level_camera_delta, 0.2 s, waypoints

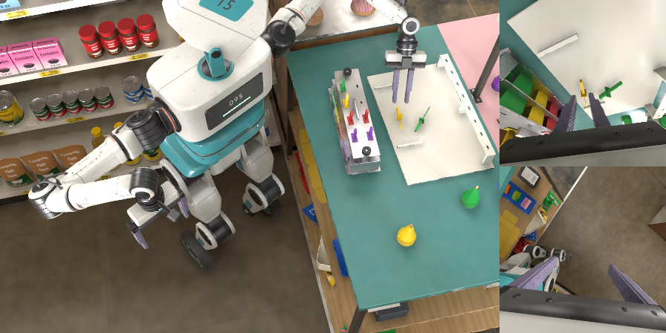R -317 1441 653, 0 100 0, -76 0 -65, 128. L 429 1650 1216, -4 83 -55, 100 0 -8, 30. Base. Camera 1728, -5 86 50, 100 6 0

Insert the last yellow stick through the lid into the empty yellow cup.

R500500500 L502496506483500502500 B500500500
